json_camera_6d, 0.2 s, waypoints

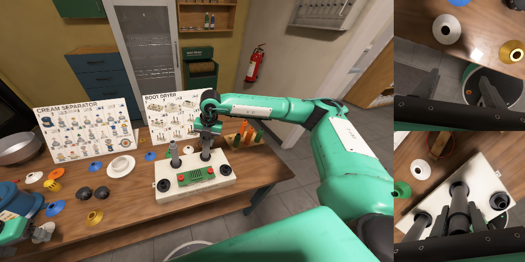R 44 53 601, -1 74 68, 97 18 -18, 33. L -507 343 396, 0 74 67, 91 -28 31, 74. Base. Head -15 42. Camera 616, 0 -74 -67
{"right": {"position": [0.044, 0.053, 0.601], "rotation": [0.254, -0.653, 0.713, 0.967, 0.179, -0.181], "gripper": 0.033}, "left": {"position": [-0.507, 0.343, 0.396], "rotation": [-0.417, -0.607, 0.677, 0.909, -0.280, 0.309], "gripper": 0.074}, "base": [0.000, 0.000, 0.000], "head": [-0.262, 0.733]}

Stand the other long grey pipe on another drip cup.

{"right": {"position": [0.045, 0.060, 0.608], "rotation": [0.254, -0.654, 0.712, 0.967, 0.174, -0.186], "gripper": 0.024}, "left": {"position": [-0.507, 0.343, 0.396], "rotation": [-0.413, -0.609, 0.677, 0.911, -0.276, 0.308], "gripper": 0.074}, "base": [0.000, -0.001, 0.000], "head": [-0.261, 0.733]}
